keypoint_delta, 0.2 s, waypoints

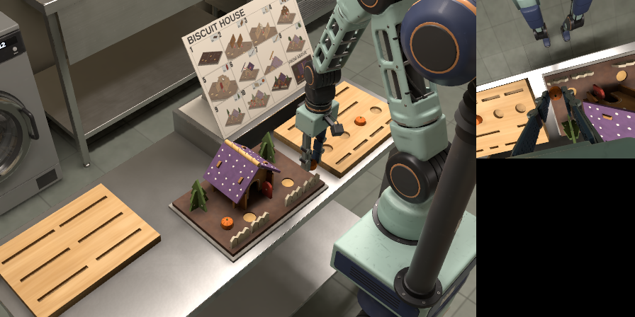R 191 1089 1109, 0 100 1, -71 0 -70, 31. Base. Camera 1196, 0 70 71, 100 0 0

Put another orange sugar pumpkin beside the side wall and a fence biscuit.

R463497465495501496502500502 B500500500
